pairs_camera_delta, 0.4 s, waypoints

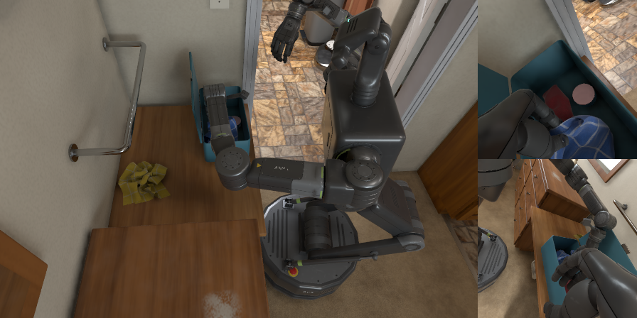R 183 -397 1212, -4 60 80, -49 68 -54, 32, tips 15 23 124, 21 70 125, 4 71 125, -12 71 121, -28 73 109. L -71 -152 1247, 4 70 71, 13 70 -70, 0, tips 15 -36 125, 21 -50 125, 5 -50 126, -13 -47 121, -28 -49 109. Base. Camera 1021, 3 -60 -80

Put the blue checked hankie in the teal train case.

R: position x=+0 y=+0 z=+0 grip=-1 thumb thumb_x=+0 thumb_y=-1 thumb_z=+0 index index_x=+0 index_y=+1 index_z=+0 middle middle_x=+0 middle_y=+1 middle_z=+0 ring ring_x=+0 ring_y=+0 ring_z=+0 little little_x=+0 little_y=+0 little_z=+0 | L: position x=+1 y=-4 z=+27 rotation rx=-0.3 ry=-0.1 rz=+0.1 thumb thumb_x=+3 thumb_y=-31 thumb_z=-13 index index_x=-2 index_y=+17 index_z=-8 middle middle_x=-1 middle_y=+9 middle_z=-5 ring ring_x=+0 ring_y=+0 ring_z=+1 little little_x=+0 little_y=-1 little_z=+0
